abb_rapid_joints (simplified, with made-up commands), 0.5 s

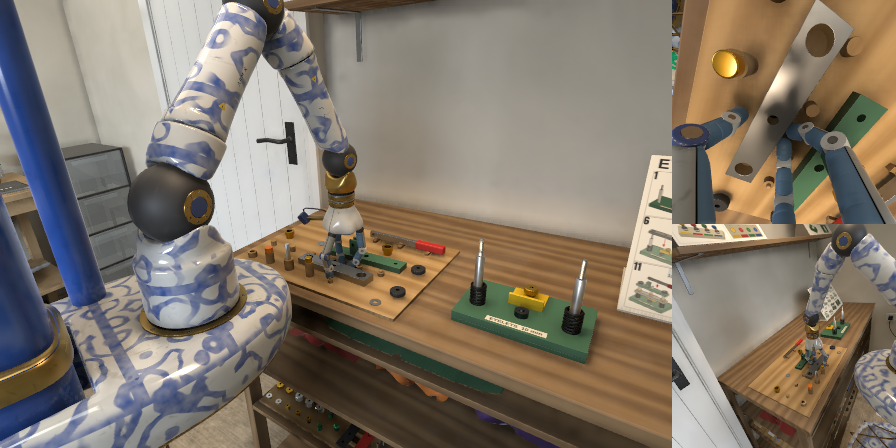R joints -20 34 -10 122 15 25 -11, 437 79 23, 0 1 -100, 99 17 0, 35, tips 0 -53 147, 10 6 146, -10 6 146. Torso joints 534. Base. Camera -104 -559 464, 59 72 -38, 76 -65 -6
MoveAbsJ [-19.8,34.1,-9.8,121.9,14.7,24.8,-11.3], v10, fine, tool0;
g_MoveTo 35.0;
Set_thumb [0.0,-53.2,147.4];
Set_index [10.2,6.0,146.3];
Set_middle [-9.9,5.8,146.5];
Set_torso [534.5];
Set_base [0.0,0.0,0.0];

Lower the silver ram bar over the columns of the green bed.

MoveAbsJ [-22.6,34.4,-10.4,121.2,14.2,25.6,-8.9], v30, fine, tool0;
g_MoveTo 35.7;
Set_thumb [0.0,-54.0,146.6];
Set_index [10.2,6.1,146.3];
Set_middle [-10.0,6.0,146.4];
